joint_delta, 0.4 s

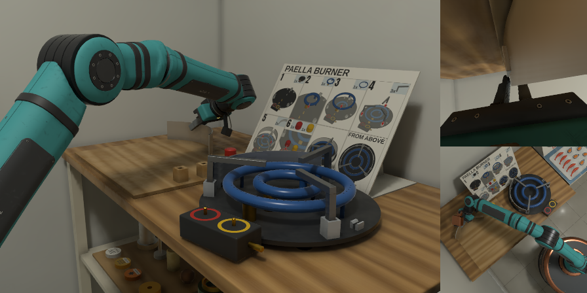R joints -34 40 64 58 74 -97, 782 710 63, -34 76 -56, -91 -41 0, 16. Camera 349 -535 327, 37 89 -25, 92 -39 0

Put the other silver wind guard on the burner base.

R500500499500501501484
